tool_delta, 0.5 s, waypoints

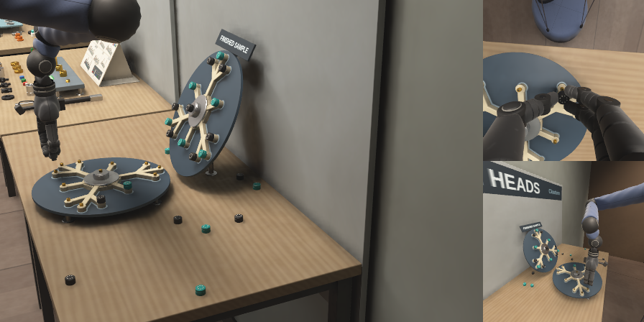R -559 703 1777, -3 100 6, -40 -7 91, 9, tips 0 -20 175, 15 11 177, -15 11 177. Base. Camera 822, -1 39 92, 100 2 0

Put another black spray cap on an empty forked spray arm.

R500499517500500500492t500526488i500480490m500479490 B500500500
